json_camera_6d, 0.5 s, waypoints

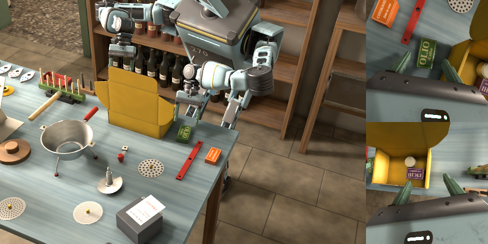R -277 -218 1953, -10 99 8, -99 -11 7, 79. L 14 -7 1884, -16 97 17, -97 -18 13, 80. Base. Camera 1265, 5 -77 -64
{"right": {"position": [-0.277, -0.218, 1.953], "rotation": [-0.076, 0.077, -0.994, -0.992, -0.108, 0.067], "gripper": 0.079}, "left": {"position": [0.014, -0.007, 1.884], "rotation": [-0.161, 0.145, -0.976, -0.974, -0.183, 0.134], "gripper": 0.080}, "base": [0.000, 0.000, 0.000]}

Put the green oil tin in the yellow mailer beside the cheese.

{"right": {"position": [-0.277, -0.218, 1.952], "rotation": [-0.075, 0.077, -0.994, -0.992, -0.108, 0.067], "gripper": 0.079}, "left": {"position": [0.009, 0.040, 1.899], "rotation": [-0.161, 0.145, -0.976, -0.974, -0.184, 0.134], "gripper": 0.080}, "base": [0.000, 0.000, 0.000]}
